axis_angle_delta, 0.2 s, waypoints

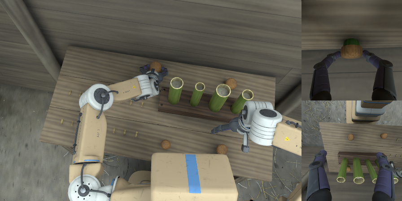R 307 -157 1045, 0 0 -100, 0 100 0, 126, tips 0 -74 146, 0 74 147. L 634 173 799, 74 0 -67, 0 100 0, 53, tips 0 35 146, 0 -35 147. Base. Camera -6 85 2091, 35 6 -94, 17 -99 0

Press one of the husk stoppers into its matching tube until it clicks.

right position: 0.0 0.0 0.0
left position: 0.0 0.0 0.0; rotation: -0.88 -0.14 -0.45 0.1; gripper: 3.5; thumb: 0.0 -3.5 -1.3; index: 0.0 4.8 -2.2
